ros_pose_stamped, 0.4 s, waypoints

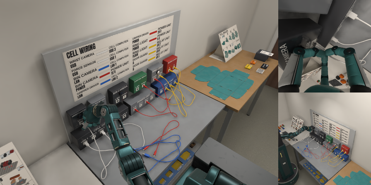R -83 -702 177, 26 -40 -88, 13 92 -38, 0, tips 0 -6 134, 8 5 139, -8 4 139. Base. Camera 258 8 976, -58 -54 -61, -69 73 1
pose: {position: {x: -0.0831, y: -0.7020, z: 0.1774}, orientation: {x: 0.038, y: 0.968, z: -0.202, w: 0.143}}
gripper: {position: 0.0000}
thumb: {thumb_x: 0.0000, thumb_y: -0.0060, thumb_z: 0.1335}
index: {index_x: 0.0083, index_y: 0.0048, index_z: 0.1387}
middle: {middle_x: -0.0076, middle_y: 0.0044, middle_z: 0.1389}
base: {forward: 0.0000, left: 0.0000, turn_left: 0.000}

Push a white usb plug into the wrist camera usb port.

pose: {position: {x: -0.0803, y: -0.7128, z: 0.1749}, orientation: {x: 0.038, y: 0.964, z: -0.222, w: 0.142}}
gripper: {position: 0.0041}
thumb: {thumb_x: 0.0000, thumb_y: 0.0001, thumb_z: 0.1285}
index: {index_x: -0.0125, index_y: -0.0071, index_z: 0.1195}
middle: {middle_x: 0.0135, middle_y: -0.0077, middle_z: 0.1194}
base: {forward: 0.0002, left: 0.0000, turn_left: 0.001}
